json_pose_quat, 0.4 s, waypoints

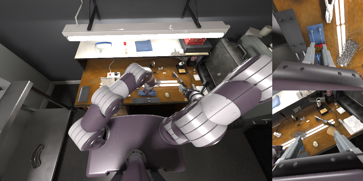R 325 -376 278, 77 -19 -62, -30 -95 -9, 94. L 432 -111 74, 20 8 -98, 89 -43 15, 21. Base. Camera 7 -6 875, 47 -2 -88, -5 -100 0
{"right": {"position": [0.325, -0.376, 0.278], "rotation": [0.028, 0.885, -0.156, 0.438], "gripper": 0.094}, "left": {"position": [0.432, -0.111, 0.074], "rotation": [0.019, 0.838, 0.534, 0.108], "gripper": 0.021}, "base": [0.000, 0.000, 0.000]}

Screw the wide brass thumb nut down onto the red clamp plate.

{"left": {"position": [0.417, -0.135, 0.074], "rotation": [0.051, 0.908, 0.353, 0.220], "gripper": 0.016}}
